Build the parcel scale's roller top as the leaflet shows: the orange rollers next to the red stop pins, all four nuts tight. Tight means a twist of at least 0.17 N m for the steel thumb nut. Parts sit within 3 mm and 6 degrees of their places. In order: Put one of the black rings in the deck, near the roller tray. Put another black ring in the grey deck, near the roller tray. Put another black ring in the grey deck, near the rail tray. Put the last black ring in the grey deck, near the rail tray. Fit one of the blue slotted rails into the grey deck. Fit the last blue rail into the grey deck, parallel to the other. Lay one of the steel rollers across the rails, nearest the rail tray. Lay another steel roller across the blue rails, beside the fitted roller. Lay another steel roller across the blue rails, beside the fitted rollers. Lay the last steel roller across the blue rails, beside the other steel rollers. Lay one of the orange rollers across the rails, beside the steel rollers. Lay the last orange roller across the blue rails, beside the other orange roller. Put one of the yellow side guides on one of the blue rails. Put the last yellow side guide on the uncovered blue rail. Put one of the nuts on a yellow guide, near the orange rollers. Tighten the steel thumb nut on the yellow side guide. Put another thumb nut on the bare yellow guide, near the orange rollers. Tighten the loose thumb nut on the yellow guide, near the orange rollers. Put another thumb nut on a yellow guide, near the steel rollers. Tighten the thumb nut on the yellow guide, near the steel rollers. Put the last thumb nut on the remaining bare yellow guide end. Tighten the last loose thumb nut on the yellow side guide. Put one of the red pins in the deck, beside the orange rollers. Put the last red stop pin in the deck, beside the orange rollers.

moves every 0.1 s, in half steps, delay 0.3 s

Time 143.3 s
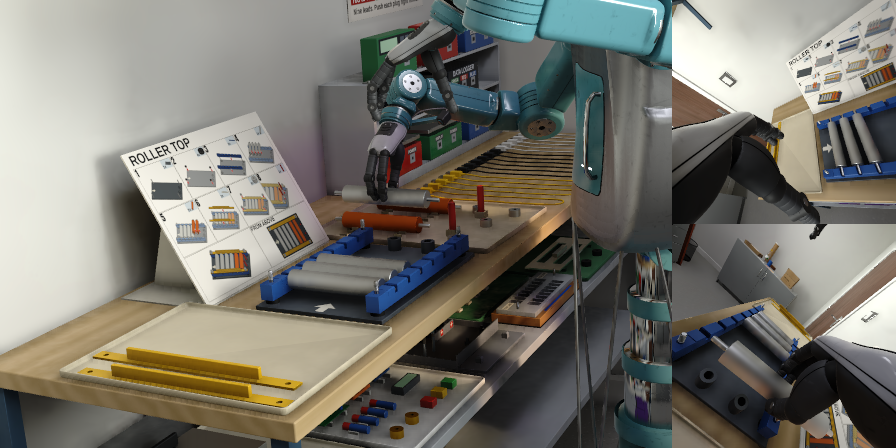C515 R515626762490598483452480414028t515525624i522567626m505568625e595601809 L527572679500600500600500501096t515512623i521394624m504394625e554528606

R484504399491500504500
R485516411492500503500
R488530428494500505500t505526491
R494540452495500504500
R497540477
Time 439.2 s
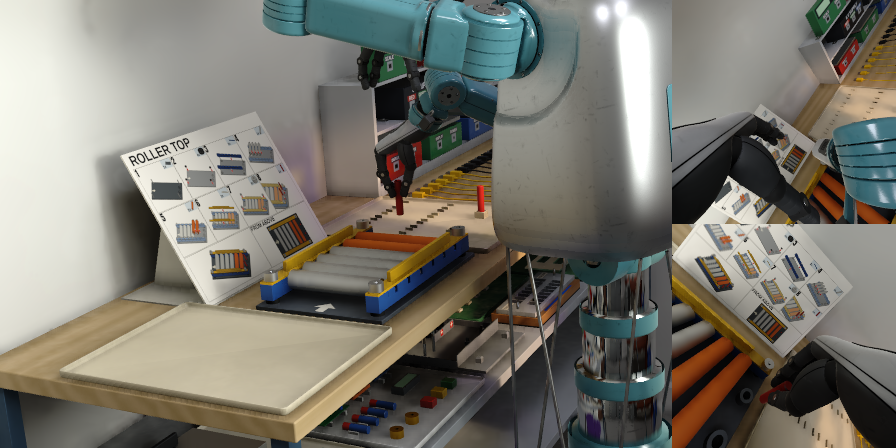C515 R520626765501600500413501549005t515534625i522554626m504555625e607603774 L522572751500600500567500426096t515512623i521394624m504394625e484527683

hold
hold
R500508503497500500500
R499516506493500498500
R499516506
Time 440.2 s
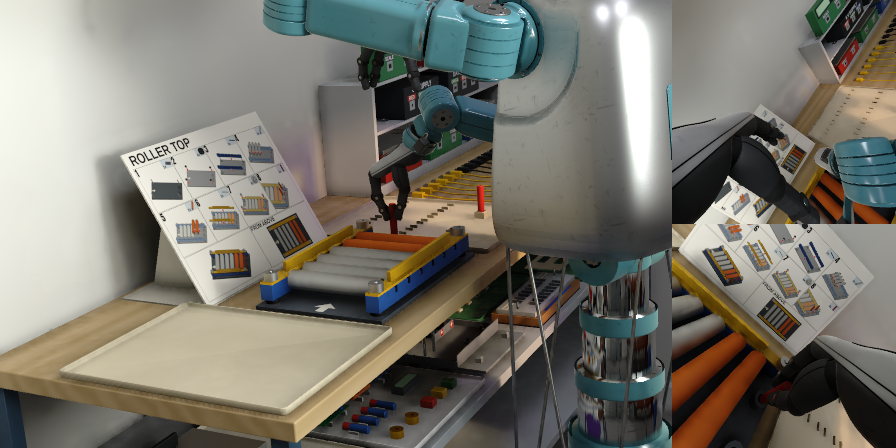C515 R518635764501600497412502548006t516534625i521554626m504555625e608605772 L522572752500600500567500425096t515512623i521394624m504394625e484527683

hold
R500510500
R500520500
R500524500
R500520500
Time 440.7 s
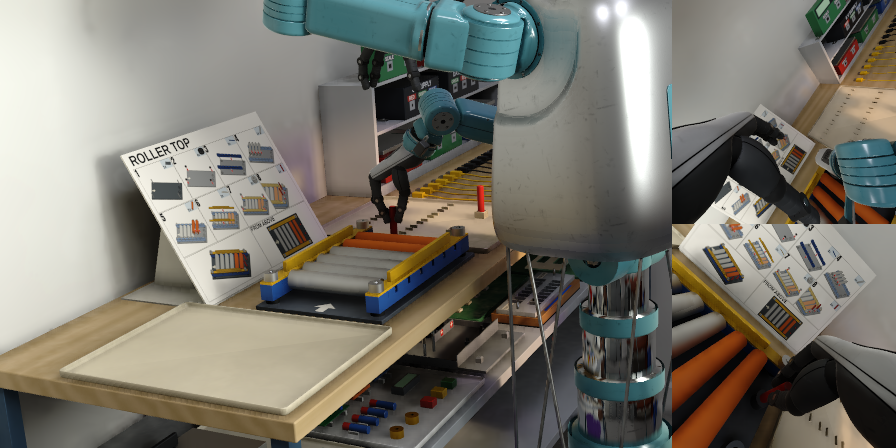C515 R518636764501600497412502548006t516534625i521554626m504555625e608605772 L522572751500600500567500425096t515512623i521394624m504394625e484527683

R500512500
Rt500508497i500493497
R501504502t500510497i500492497
Rt501511497
Rt501512497i499492497m501497499
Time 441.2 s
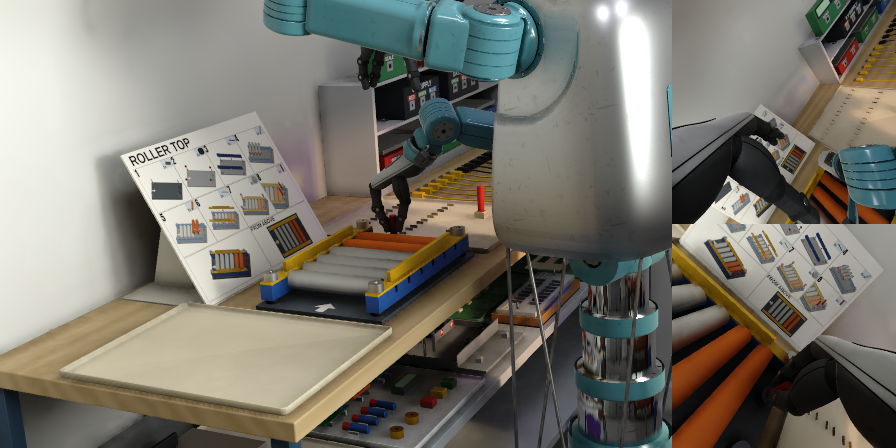C515 R518641764501600497412502548006t515534625i521554626m504554625e609606771 L522572751500600500567500425096t515512623i521394624m504394625e484527683

Rt500506498i499496498m500498499
Rt500499500i499500500m499500500
Rt500499500i500501500m500501500
Rt500498500i500501500m500502500
Rt500498500i500502500m500503500
Rt500497500i500503500m500503500
Rt500493500i500514500m500510500
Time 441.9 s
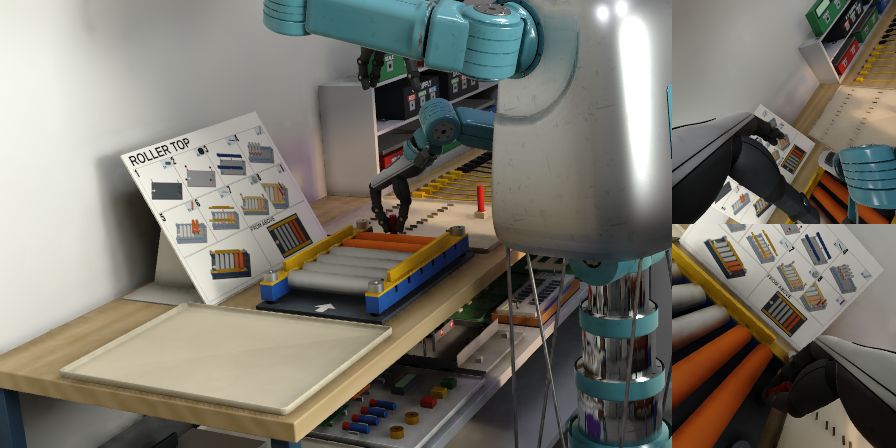C515 R518641764501600497412502548008t515532625i522555626m504555625e609606771 L522572751500600500567500425096t515512623i521394624m504394625e484527683

Rt500493500i500513499m500511500
Rt500496500i500508499
hold
Rt500501500
hold
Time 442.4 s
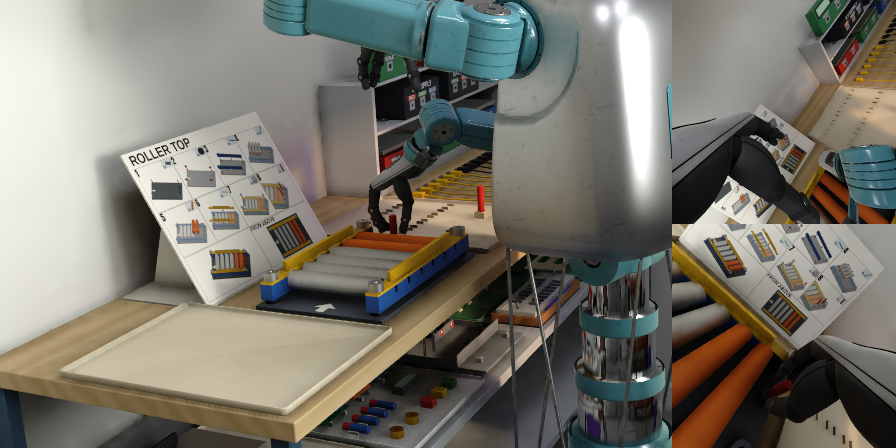C515 R518641765501600497412502548027t515525625i522568625m504566625e609606771 L522572751500600500567500425096t515512623i521394624m504394625e484527683

R500490500
R500470500
R502450503
R508434507e489482521
R526440528
R554460562502500499500
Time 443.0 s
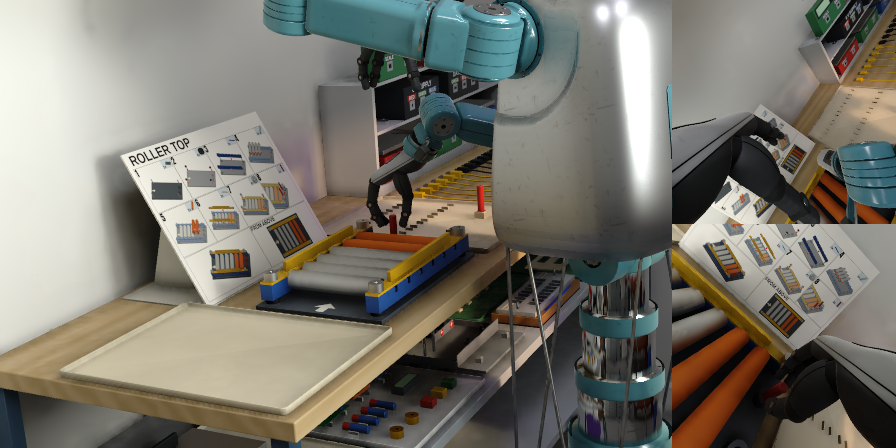C515 R518635765501600497412502548028t515525625i522569625m504568625e608605772 L522572751500600500567500425096t515512623i521394624m504394625e484527683

R577482587
R587494597
R590500602503500500500
R590500602
R591500599e602478545
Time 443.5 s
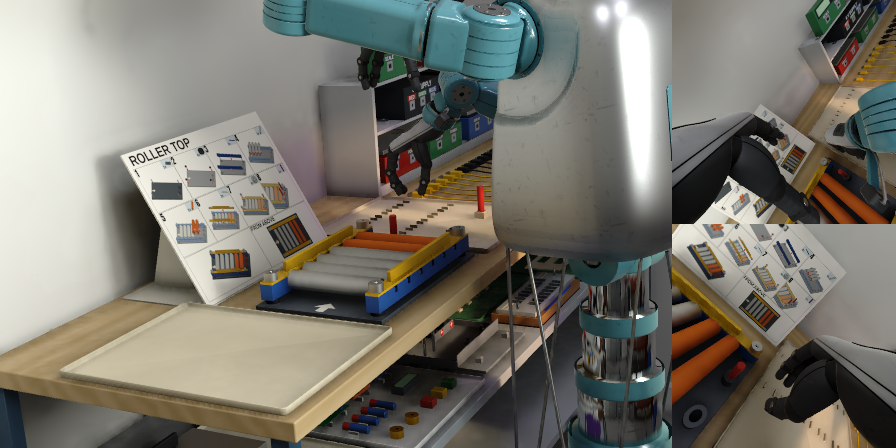C515 R530626778501600498412502548028t515525625i522569625m504568625e616604781 L522572752500600500567500425096t515512623i521394624m504394625e484527683

R587500597
R581500589502500499500
R568500576
R554504562
R543506550501500502500
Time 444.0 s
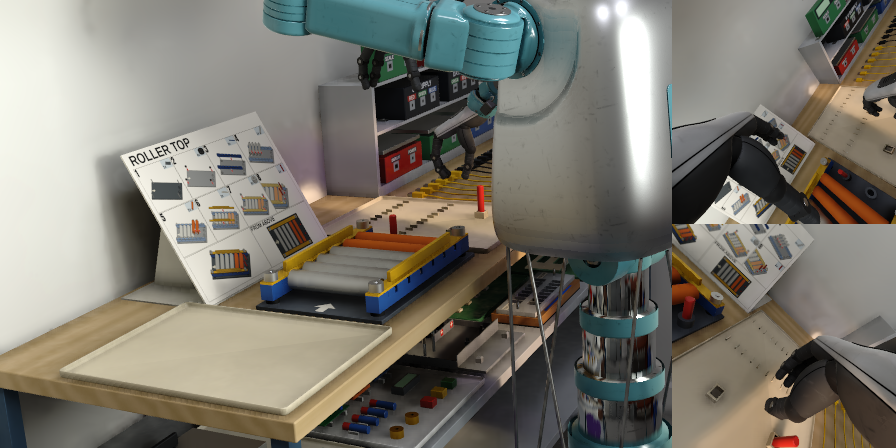C515 R554626805500600499412501548028t515525625i522569625m504568625e642600793 L522572752500600500567500425096t515512623i521394624m504394625e484527683

R530506533
R514504515
hold
hold
hold
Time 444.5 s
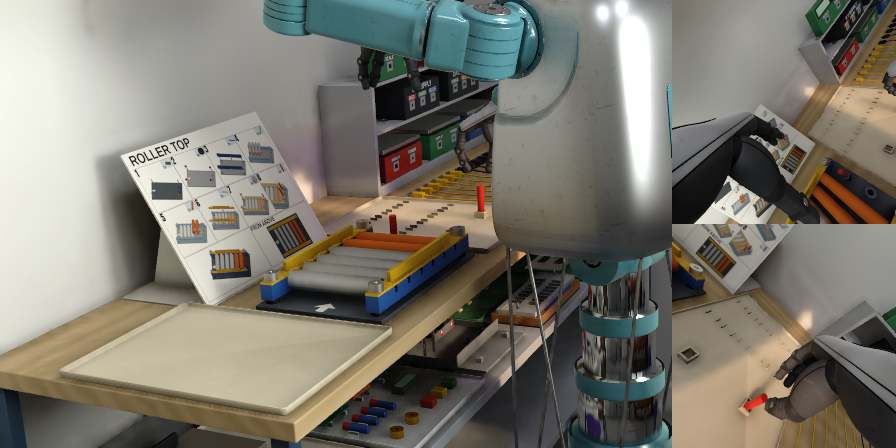C515 R566627818500600500412500548028t515525625i522569625m504568625e657595796 L522572752500600500567500425096t515512623i521394624m504394625e484527683

R500524500
R499548498
R500560497
R500556500
R500546500
R500532500500500500500
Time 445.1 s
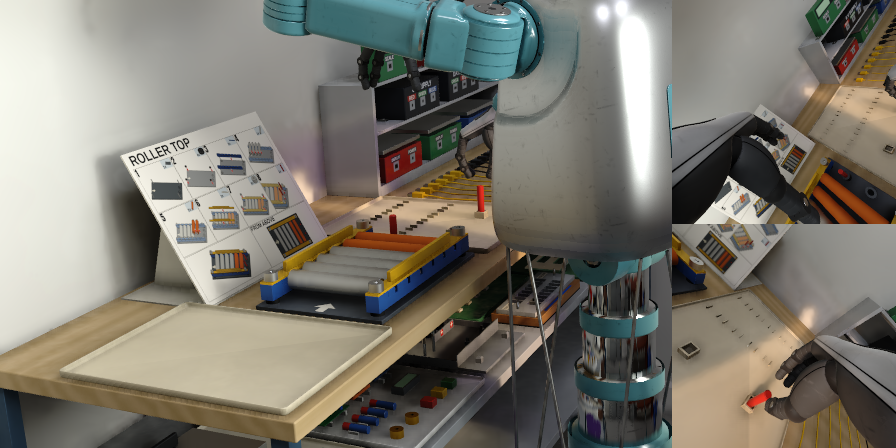C515 R565633818500600500412500548028t515525625i522569625m504568625e658597793 L522572751500600500567500425096t515512623i521394624m504394625e484527683

R500516500
hold
R500500500
hold
hold
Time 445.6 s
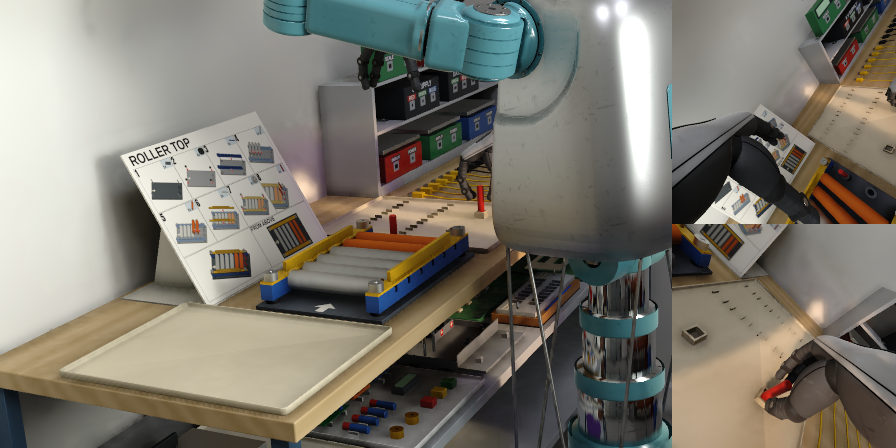C515 R566642818500600500412500548028t515525625i522569625m504568625e658599791 L522572751500600500567500425096t515512623i521394624m504394625e484527683

Rt500506500i500496500m501495500
hold
Rt500506500i500496500m500495500
Rt500506500i500496500m500495500
Rt500505500i500496500m500495500
Rt500505500i500496500m500495500
Rt500506500i500496500m500495500
Rt500502500i500495500m500494500
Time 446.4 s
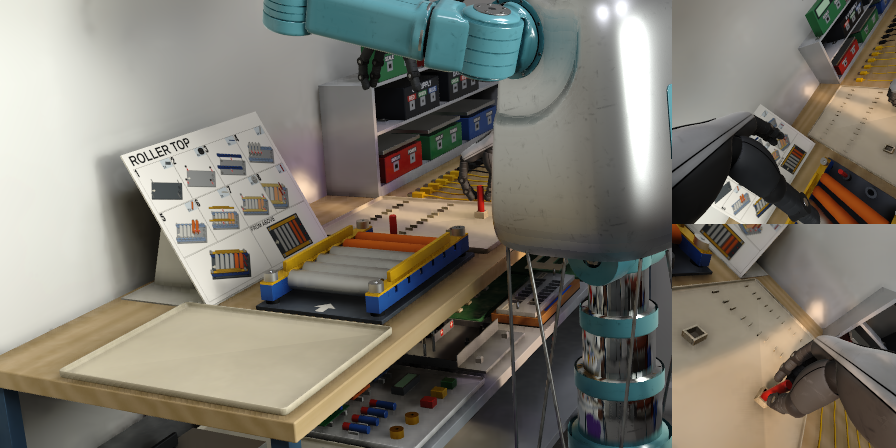C515 R566642818500600500412500548015t515533625i522564625m504562625e658599791 L522572751500600500567500425096t515512623i521394624m504394625e484527683

Rt500503499i499499500m500499500
Rt500508497i499497498m500499498
Rt501513496i499496498m500498498
Rt501512496i500494498
R500490500i500493498m500496498
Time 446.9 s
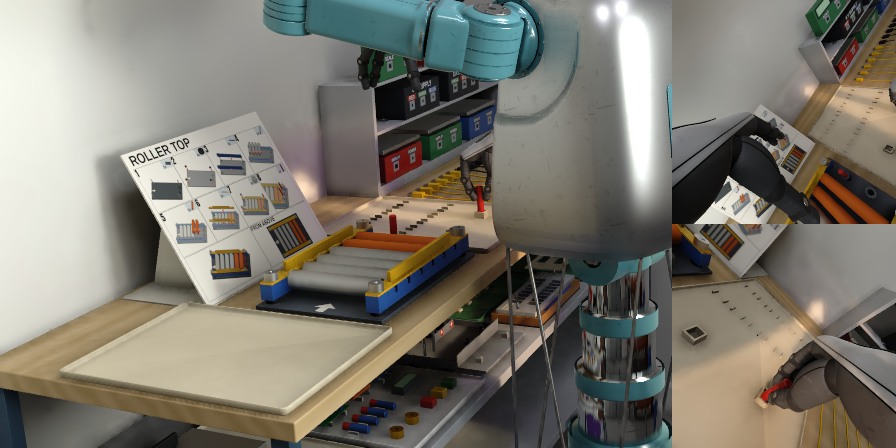C515 R566642818500600500412500548007t515536625i521560626m504557626e658599791 L522572751500600500567500425096t515512623i521394624m504394625e484527683

R500472500
R499452498500498500500t500506498i499495499m500497499
R496434495i499495498
R487426477500496500500
R474426449500494500500
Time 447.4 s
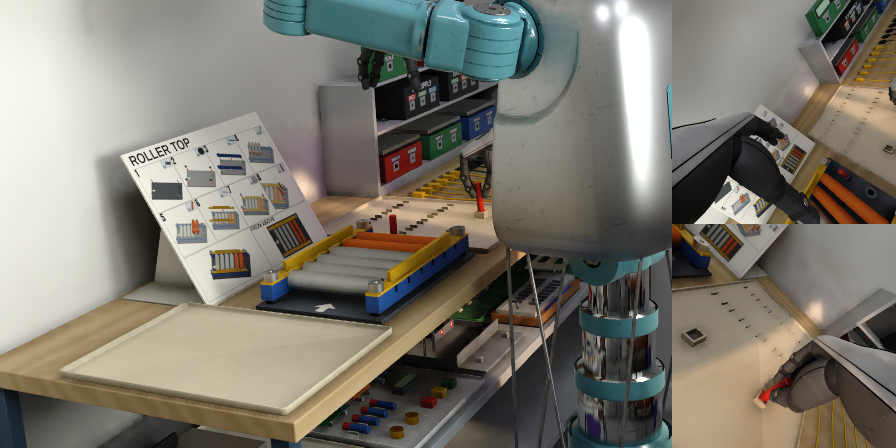C515 R566638818500600500412500548005t515538624i522560625m504557625e658598793 L522572752500600500567500425096t515512623i521394624m504394625e484527683

R459444420499492498500
R448470399499492498500
R441490386500492500500t501509497
R439498383500492500500t501510497i500494499
R439500383500492500500t501511496i500493498m501497498
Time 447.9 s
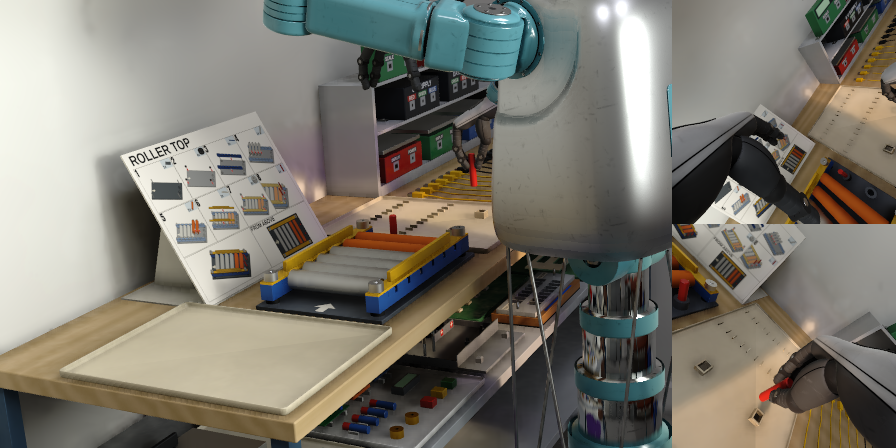C515 R561623808500600500410500544006t515538625i521560625m504557625e652597795 L522572752500600500567500425096t515512623i521394624m504394625e484527683

R439500383498492501500t501510497
R443502385498492501500e420516461
R446508393500492500500e426510459
R455520411500492500500
R466536433500494500500
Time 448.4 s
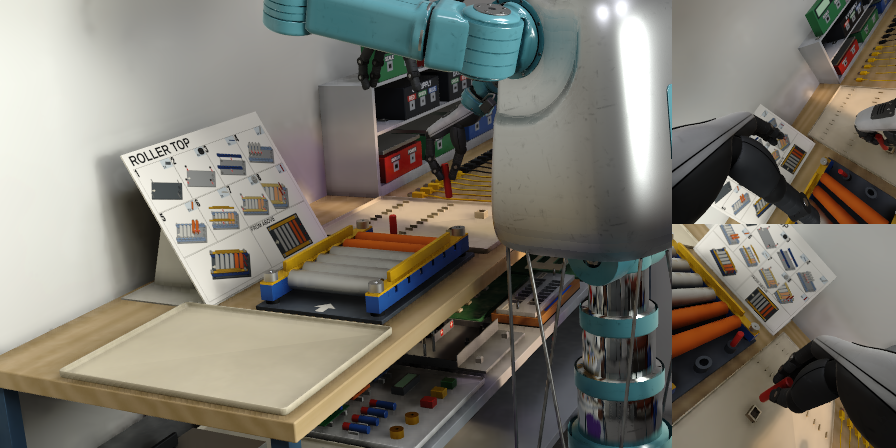C515 R545621778500600500407500538005t515538624i522560625m504557625e631604787 L522572752500600500567500426096t515512623i521394624m504394625e484527683

R479546456500496500500
R489546478t501507498i499496499m500497499
R495534494498498501500
R500518500
R501504502
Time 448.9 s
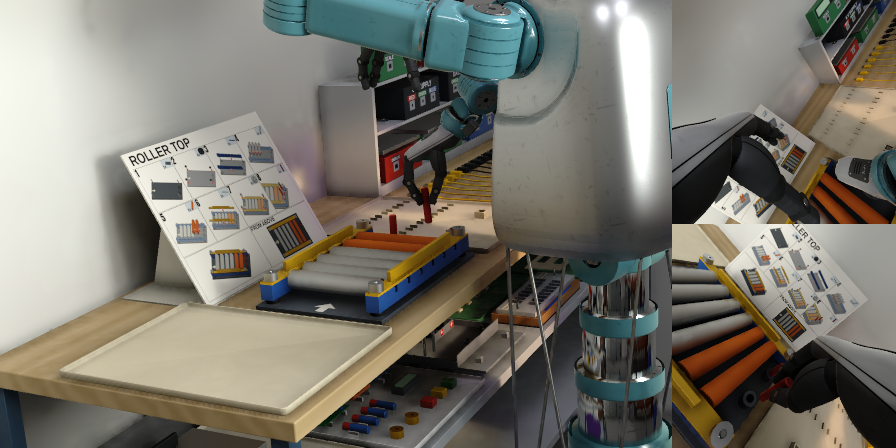C515 R534628757501600501405500532005t515538624i522559625m504557625e619607777 L522572751500600500567500425096t515512623i521394624m504394625e484527683

hold
hold
R503508500498502507500
R504514502497500512500
R506514501497500510500
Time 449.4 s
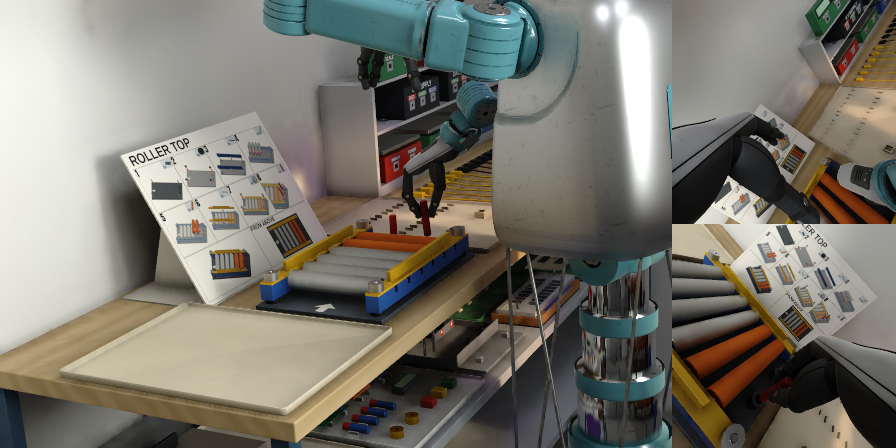C515 R534633756500600500405500531006t515538625i521560625m504557625e620609776 L522572751500600500567500425096t515512623i521394624m504394625e484527683

R503508500
R500508500
R500508500
R500504500
hold
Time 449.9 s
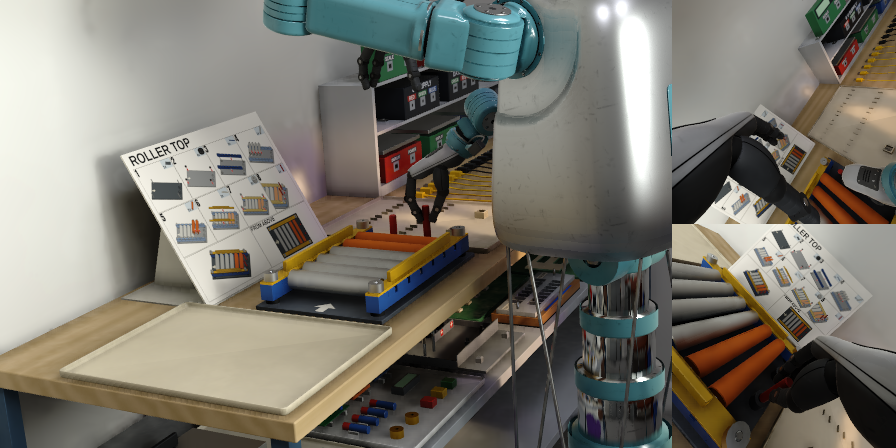C515 R534635756494600498405495532006t515538625i521560625m504557625e625610776 L522572752500600500567500425096t515512623i521394624m504394625e484527683

hold
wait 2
R500510500
R500520500
R500524500
R500522500
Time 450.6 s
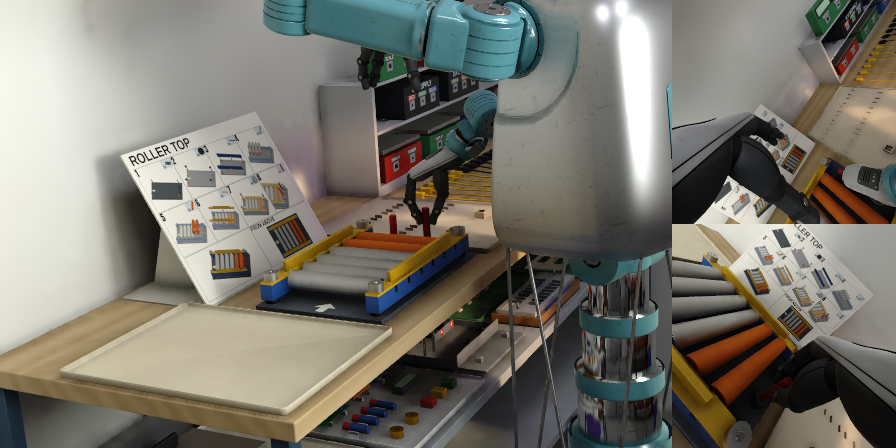C515 R534636756494600498405495532006t515538625i521560625m504557625e625610775 L522572751500600500567500425096t515512623i521394624m504394625e484527683

R500514500
hold
Ri499494498m500498499
Rt500508497m500497499
Rt501510497i500493498
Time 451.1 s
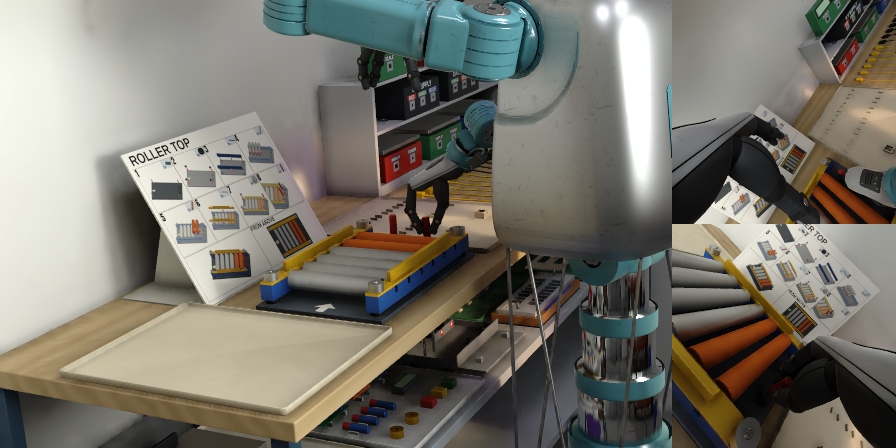C515 R534641756494600498405495532006t515538625i521560625m504557625e627611774 L522572751500600500567500425096t515512623i521394624m504394625e484527683

Rt500505499i500497499m500499500
Rt501500500i500501500m501500500
Rt500499500m500501500
Rt500498500i500502500m500502500
Rt500498500i500502500m500503500
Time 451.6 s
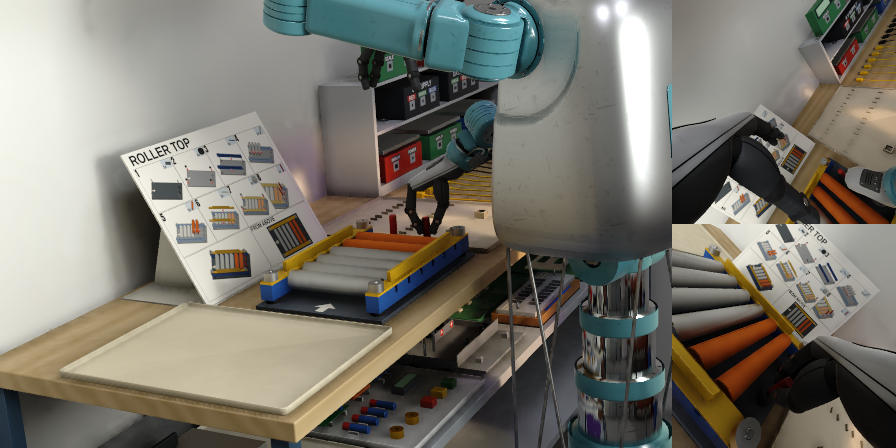C515 R534641756494600498405495532006t515538625i521560625m504557625e627611774 L522572751500600500567500425096t515512623i521394624m504394625e484527683

Rt500497500i500503500m500503500
Rt500491500i500508500m500508500
Ri500506500
Ri500502500
hold
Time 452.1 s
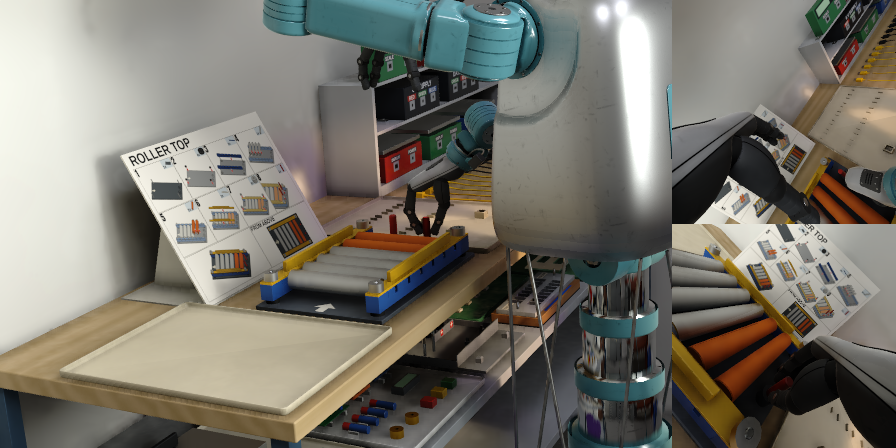C515 R534641756494600498405495532012t515535625i521563625m504560625e627611774 L522572751500600500567500425096t515512623i521394624m504394625e484527683

hold
hold
R500490500
R500474500
R500456500
R500440500
